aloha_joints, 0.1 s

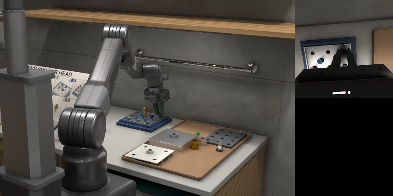R joints -20 66 48 -8 49 23, 796 175 52, 31 1 -95, 2 -100 0, 16. Torso joints 476. Base. Camera -892 -849 677, 81 52 -27, 55 -84 1
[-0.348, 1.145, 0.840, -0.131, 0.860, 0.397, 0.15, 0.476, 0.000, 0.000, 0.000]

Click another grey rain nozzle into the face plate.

[-0.349, 1.151, 0.841, -0.133, 0.853, 0.399, 0.00, 0.476, 0.000, 0.000, 0.000]
